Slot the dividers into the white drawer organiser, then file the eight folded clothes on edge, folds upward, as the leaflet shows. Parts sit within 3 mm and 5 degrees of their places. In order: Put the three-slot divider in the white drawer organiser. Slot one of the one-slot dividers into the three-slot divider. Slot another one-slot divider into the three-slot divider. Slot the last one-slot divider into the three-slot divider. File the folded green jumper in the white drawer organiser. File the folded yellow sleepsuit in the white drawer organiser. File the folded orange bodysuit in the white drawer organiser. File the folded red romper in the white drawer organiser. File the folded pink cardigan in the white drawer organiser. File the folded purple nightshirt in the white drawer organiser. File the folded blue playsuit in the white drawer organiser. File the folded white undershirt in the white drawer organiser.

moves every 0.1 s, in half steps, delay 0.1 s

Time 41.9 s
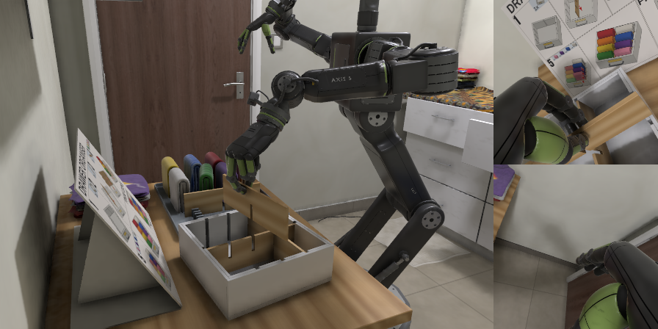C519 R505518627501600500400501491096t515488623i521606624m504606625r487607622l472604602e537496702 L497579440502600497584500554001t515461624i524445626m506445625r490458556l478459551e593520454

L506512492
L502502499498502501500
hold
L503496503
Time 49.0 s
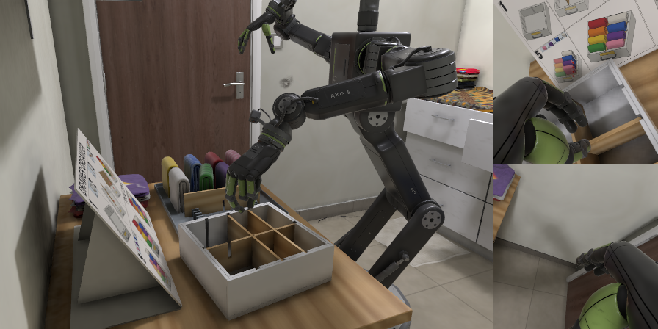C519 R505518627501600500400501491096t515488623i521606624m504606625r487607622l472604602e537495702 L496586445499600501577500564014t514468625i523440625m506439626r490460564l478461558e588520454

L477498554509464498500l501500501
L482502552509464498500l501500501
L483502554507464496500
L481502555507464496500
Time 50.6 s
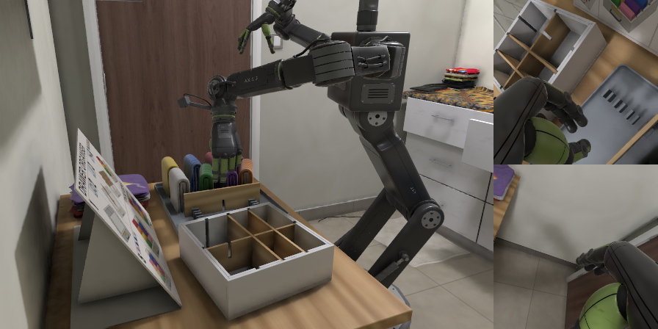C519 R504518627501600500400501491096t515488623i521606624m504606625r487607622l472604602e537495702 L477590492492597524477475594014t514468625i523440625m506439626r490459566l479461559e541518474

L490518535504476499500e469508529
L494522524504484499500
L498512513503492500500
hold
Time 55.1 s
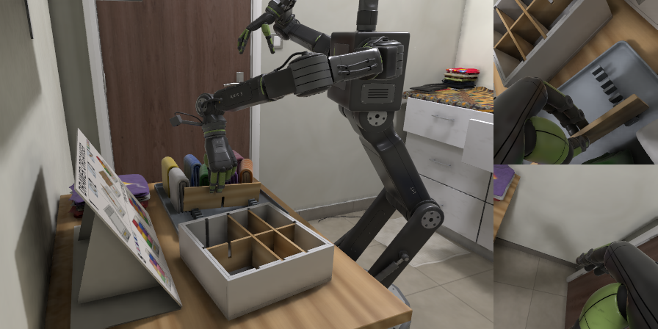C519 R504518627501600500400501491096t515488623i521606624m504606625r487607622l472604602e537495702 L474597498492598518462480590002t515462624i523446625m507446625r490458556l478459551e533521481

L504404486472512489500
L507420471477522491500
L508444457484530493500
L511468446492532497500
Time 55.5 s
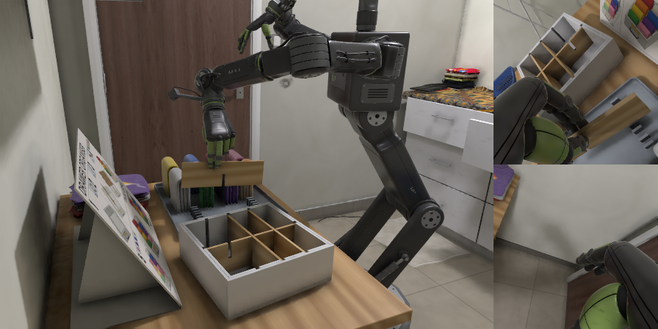C519 R504518628501600500400501491096t515488623i521606624m504606625r487607622l472604602e537495702 L475580491500600501476499597002t515462624i523446625m507446625r490458556l478459551e534513481

L513486444499534498500e538486462
L513494444499536498500e541490462
L513494444500536500500e546494461
L513494444500536500500e553494460
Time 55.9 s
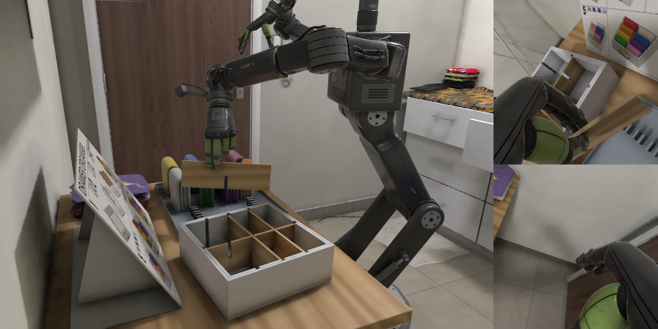C519 R504518627501600500400501491096t515488623i521606624m504606625r487607622l472604602e537495702 L477578478501600500502500600002t515462624i523446625m507446625r490458556l478459551e544510471

L513496444500536500500
L511496446500534500500
L511494446500534500500
L511494446500536500500
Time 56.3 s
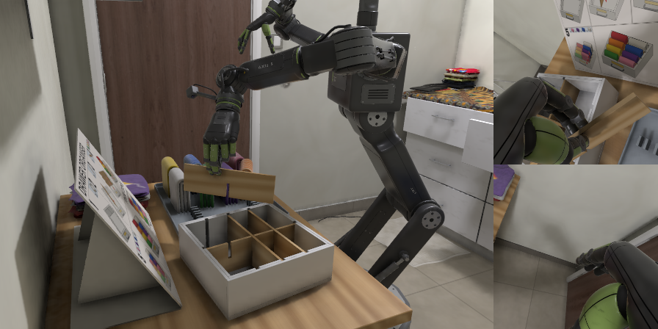C519 R505518627501600500400501491096t515488623i521606624m504606625r487607622l472604602e537495702 L480578466502600500529499596002t515462624i523446625m507446625r490458556l478459551e556511464

L513494444500536500500
L511494446500536500500
L511494446498536501500
L511494446497534500500
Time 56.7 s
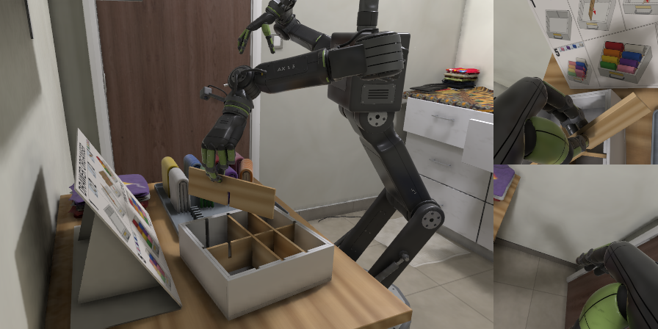C519 R505518627501600500400501491096t515488623i521606624m504606625r487607622l472604602e537495702 L482578453502600499554500584002t515462624i523446625m507446625r490458556l478459551e569513458

L511494446497534500500
L513494447500536500500e541506489
L513496447500536500500e538502492
L512498450498534501500
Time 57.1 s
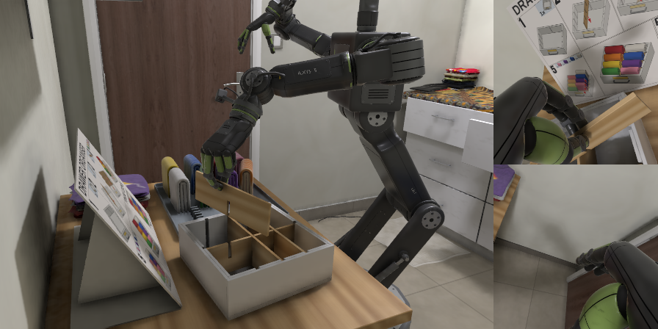C519 R504518627501600500400501491096t515488623i521606624m504606625r487607622l472604602e537495702 L484577441502600498575500567002t515462624i523446625m507446625r490458556l478459551e577515455

L510502457497530500500
L510510465497522500500
L506514476498516501500
L504510489
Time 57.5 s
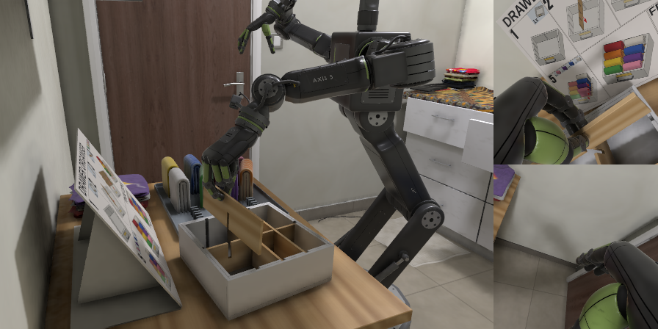C519 R505518627501600500400501491096t515488623i521606624m504606625r487607622l472604602e537495702 L486580432502600497585500552002t515462624i523446625m507446625r490458556l478459551e581516455

L503500497500502500500
L503496503
hold
hold
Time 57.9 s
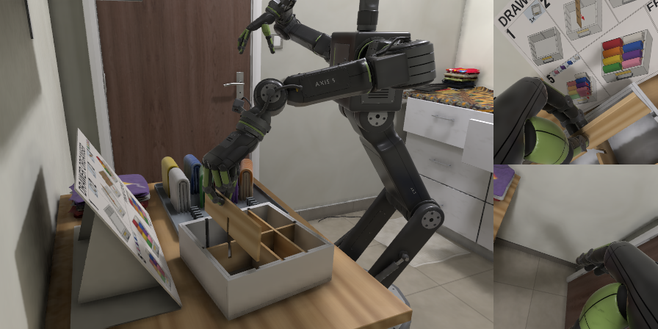C519 R504518627501600500400501491096t515488623i521606624m504606625r487607622l472604602e537495702 L486580432502600497586500551002t515462624i523446625m507446625r490458556l478459551e581516455

L500502503499500498500
L500508503499500496500
L500510503499500496500
L498510504499500496500
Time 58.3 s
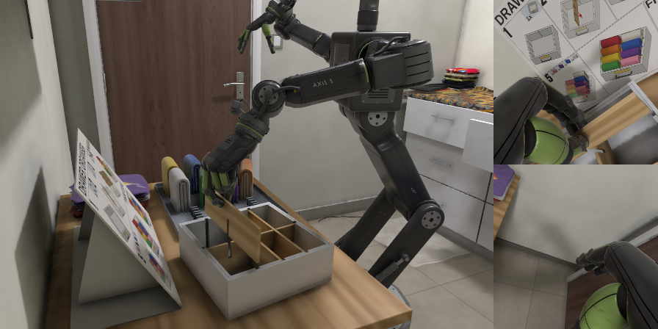C519 R504518627501600500400501491096t515488623i521606624m504606625r487607622l472604602e537495702 L485582432504600496586499551002t515462624i523446625m507446625r490458556l478459551e579516455

L498510504499500496500
L500510503
L503510503499500498500
L503508503
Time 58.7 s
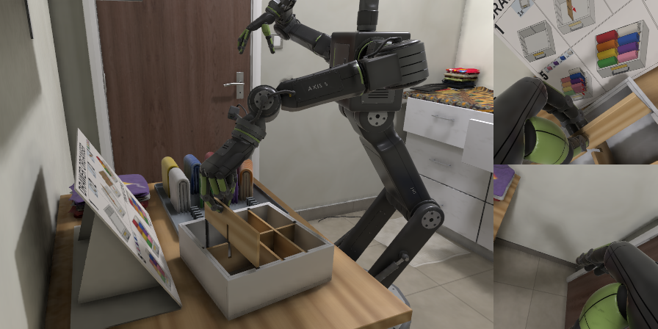C519 R504518627501600500400501491096t515488623i521606624m504606625r487607622l472604602e537495702 L485585432506600496586497551002t515462624i523446625m507446625r490458556l478459551e577517456

hold
L501498502
hold
hold
hold
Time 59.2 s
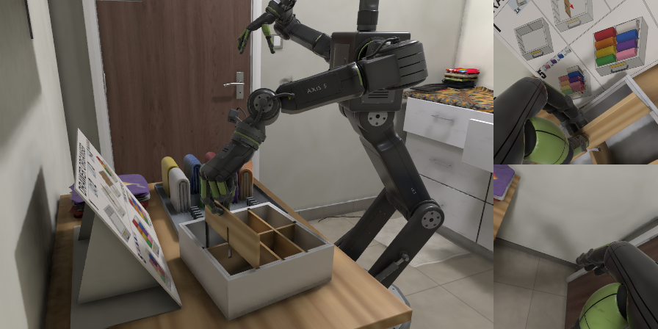C519 R504518627501600500400501491096t515488623i521606624m504606625r487607622l472604602e537495702 L485586432506600496586497551002t515462624i523446625m507446625r490458556l478459551e577517456

hold
L501494504
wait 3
L503500503
L503504503
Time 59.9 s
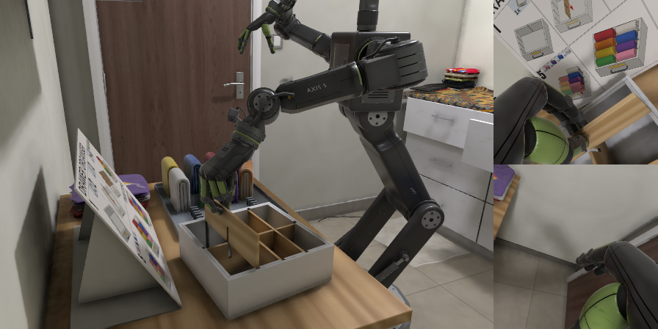C519 R504518627501600500400501491096t515488623i521606624m504606625r487607622l472604602e537495702 L485586433506600496586497551002t515462624i523446625m507446625r490458556l478459551e577517456

L503508500
L503508500
L503508503
L503508503
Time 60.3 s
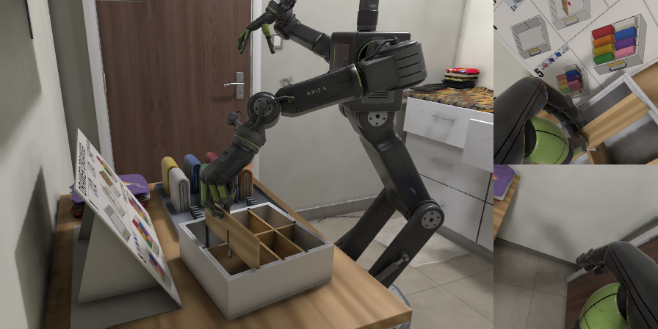C519 R504518627501600500400501491096t515488623i521606624m504606625r487607622l472604602e537495702 L485589432506600496586497551002t515462624i523446625m507446625r490458556l478459551e576517456

L501508502
L501506502
L501506502
L503508500
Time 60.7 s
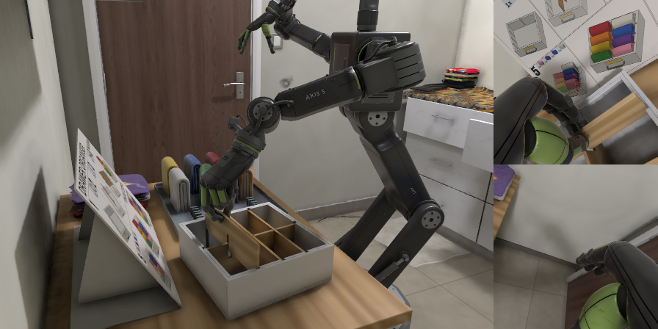C519 R504518627501600500400501491096t515488623i521606624m504606625r487607622l472604602e537495702 L485591432506600496586497551002t515462624i523446625m507446625r490458556l478459551e575518456

L503508500
L501508502
L503508503
L503506503
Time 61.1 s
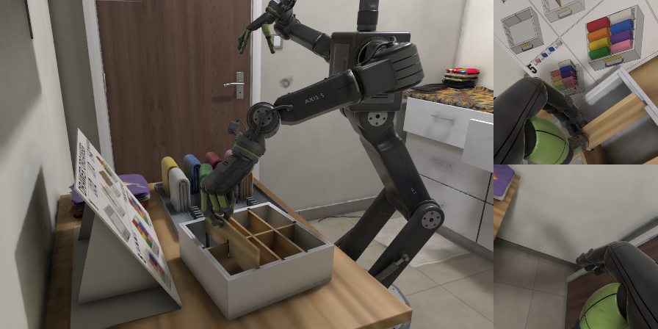C519 R504518627501600500400501491096t515488623i521606624m504606625r487607622l472604602e537495702 L485594432506600496586497551002t515462624i523446625m507446625r490458556l478459551e575518456

L501506502
L501508502
L503508503t502485495i499506498m499509496r499499500
L503508503
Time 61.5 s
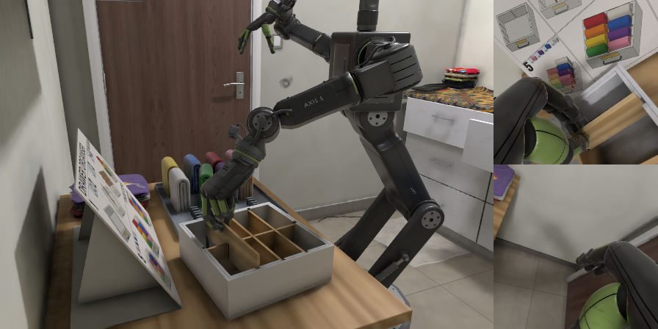C519 R504518627501600500400501491096t515488623i521606624m504606625r487607622l472604602e537495702 L485596432506600496586497551002t515462624i524446625m507446625r490458556l478459551e574519456

L501508502
L501508502
L503506503
L503506503
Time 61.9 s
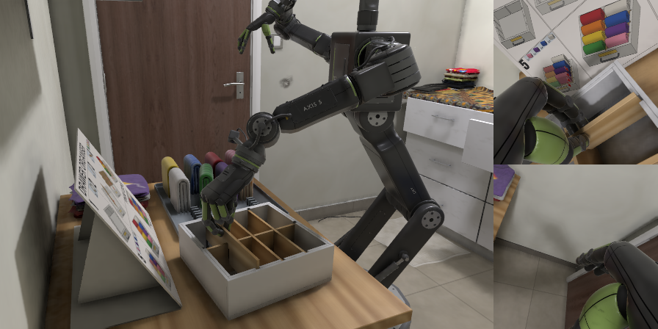C519 R504518627501600500400501491096t515488623i521606624m504606625r487607622l472604602e537495702 L485599432506600496586497551002t515462624i524445625m507446626r489457556l478459551e573520456

L501508502e491498502
L503508500e490496501
L503508503
L501508504
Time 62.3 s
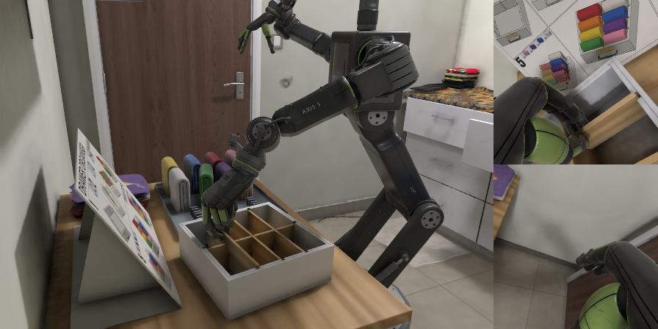C519 R504518627501600500400501491096t515488623i521606624m504606625r487607622l472604602e537495702 L485601432506600496586497551002t515462624i524445625m507446626r489457556l478459551e572519457

L501508502
L503508500
L503506503
L503502503
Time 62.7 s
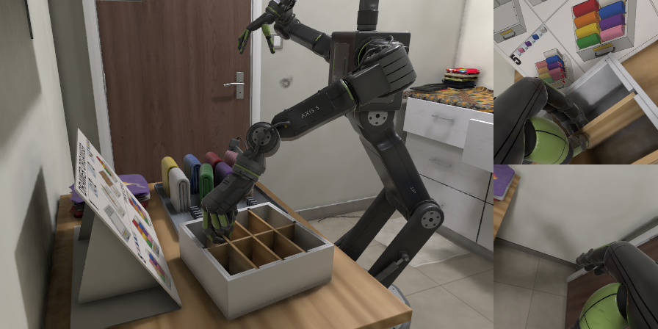C519 R504518627501600500400501491096t515488623i521606624m504606625r487607622l472604602e537495702 L485604432506600495586497551002t515462624i524445625m507445626r489457556l478459551e571520457

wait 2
L501500502t501491497i499504498m499506496
Lt500498499i500501499m500502499
Lt500501500i500498500m500498500
Lt500503500i500496500m500496500
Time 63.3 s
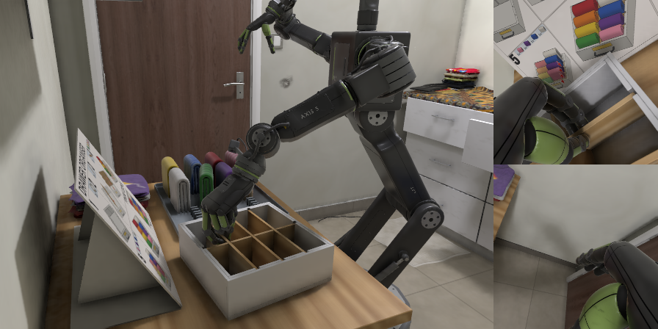C519 R505518627501600500400501491096t515488623i521606624m504606625r487607622l472604602e537495702 L485604432506600495586497551003t515463624i524445625m507445625r489457556l478459551e571520457

Lt500506500i500493500m500492500r500500501l500500501
Lt500519499i500482500m500482499r500501502l500501503
Lt500518500i500483500m500482500r500502506l501503504
Lr500501504l501502505
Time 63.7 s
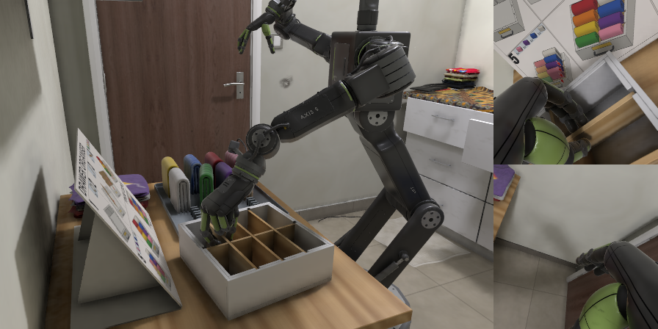C519 R504518627501600500400501491096t515488623i521606624m504606625r487607622l472604602e537495702 L485604432506600495586497551028t515474624i524432625m507432625r490458558l478459553e571520457

Li500495500m499495500l501500503
Lt500501500r500500502l501500502
Ll500500502
Lr500500502l500501502
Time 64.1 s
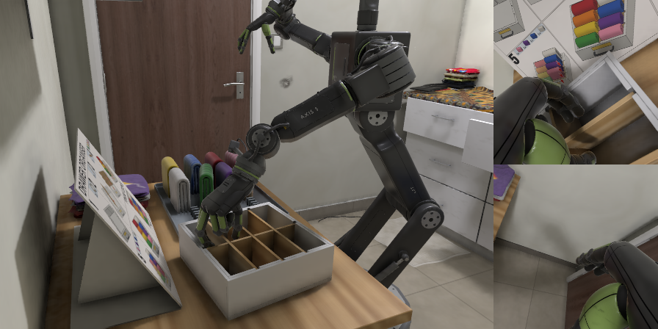C519 R505518627501600500400501491096t515488623i521606624m504606625r487607622l472604602e537495702 L485604432506600495586497551044t515483624i524424625m506424625r490459563l478461558e571520457

Lr500500502l500500502
Lr500500502
hold
Lr500500501l501500501
L503484503r500501501
L501452507500502500500
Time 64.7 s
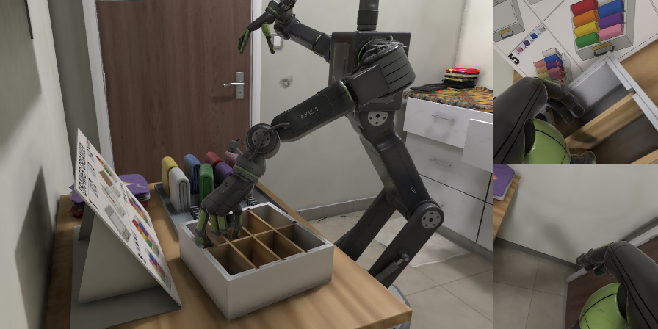C519 R504518627501600500400501491096t515488623i521606624m504606625r487607622l472604602e537495702 L485603432506600495586497551045t515483624i524424625m506423625r490459565l479461560e571520457

L497428521501504502500
L490436556501508502500
L485454587501512502500
L481472603501514502500
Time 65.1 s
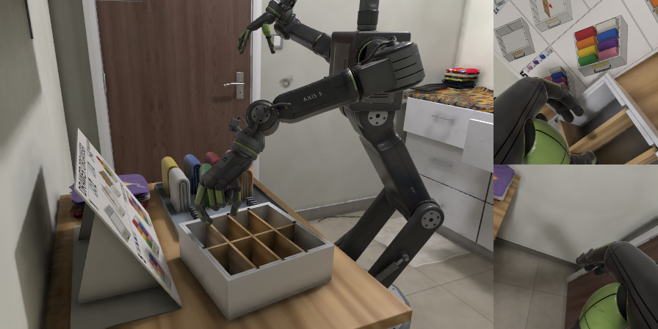C519 R505518627501600500400501491096t515488623i521606624m504606625r487607622l472604602e537495702 L483591443505600496589498546045t515483624i524424625m506423625r490460566l479461560e575517456

L479482608503514500500
L479486610503514500500
L480486609501514502500e469488510
L482486608503516503500
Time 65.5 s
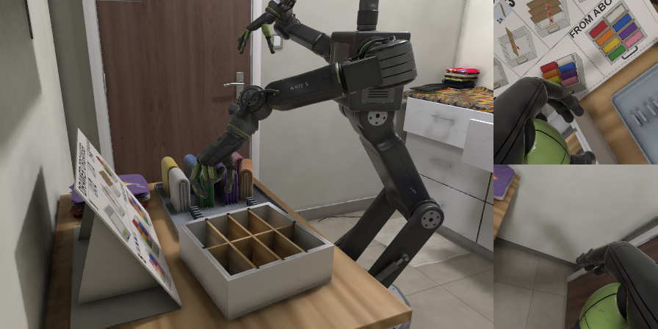C519 R504518627501600500400501491096t515488623i521606624m504606625r487607622l472604602e537495702 L478588467504600496593498536045t515483624i524424625m506423625r490460566l479461560e570516457

L482484608504516502500
L480486609503514500500
L479486608501514502500e444490524
L479486608503516503500e444490527
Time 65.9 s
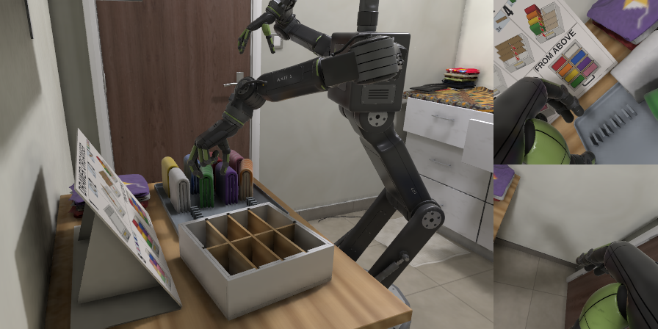C519 R505518627501600500400501491096t515488623i521606624m504606625r487607622l472604602e537495702 L473585490502600498597499525045t515483624i524424625m506423625r490460566l479461560e560514461

L480486606503516503500e447488530
L484488601501514502500
L486492588501512502500
L489504567504508502500
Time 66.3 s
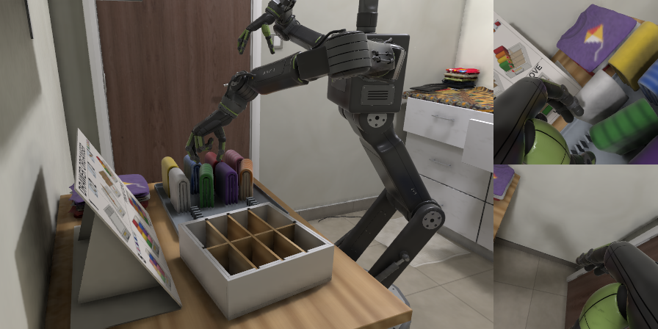C519 R504518628501600500400501491096t515488623i521606624m504606625r487607622l472604602e537496701 L468583512500600499599500515045t515483624i524424625m506423625r490460566l479461560e549512468

L494518542503506500500
L497512518
L500502503
hold
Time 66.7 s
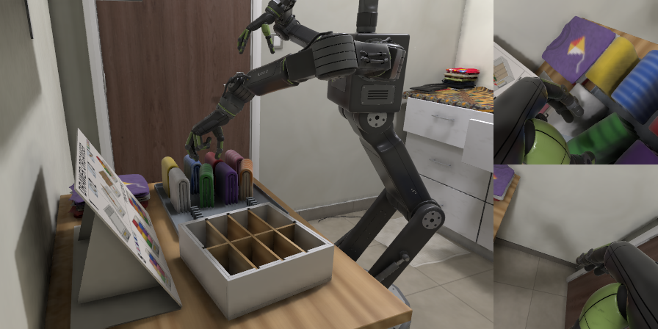C519 R504518627501600500400501491096t515488623i521606624m504606625r487607622l472604602e537496701 L467585518500600500599500512045t515483624i524424625m506423625r490460566l479461560e545514470

hold
hold
hold
L502500499
hold
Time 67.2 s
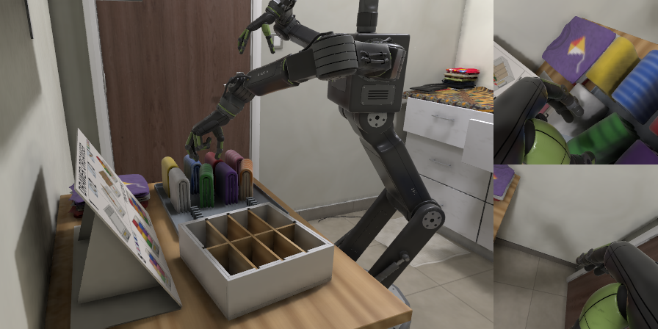C519 R504518627501600500400501491096t515488623i521606624m504606625r487607622l472604602e537496701 L467586518500600500599500512045t515483624i524424625m506423625r490460566l479461560e545514470

hold
hold
L500516497t500504500i500497500m500497500
L499536496
L499540498500502503500t500503500
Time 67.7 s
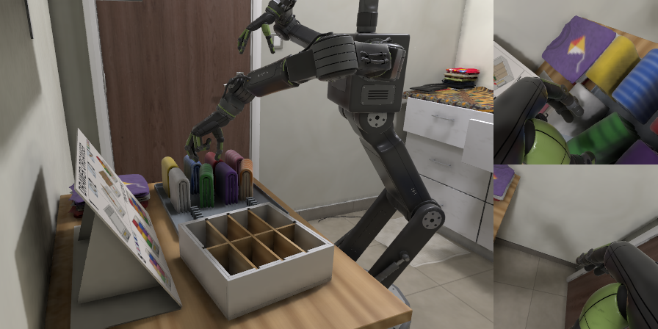C519 R505518627501600500400501491096t515488623i521606624m504606625r487607622l472604602e537496701 L467588517500600500599500512048t515484624i524422625m506422625r490460566l479461560e545516470

L500536500
L502528499500500500500
L503518500
L501508502
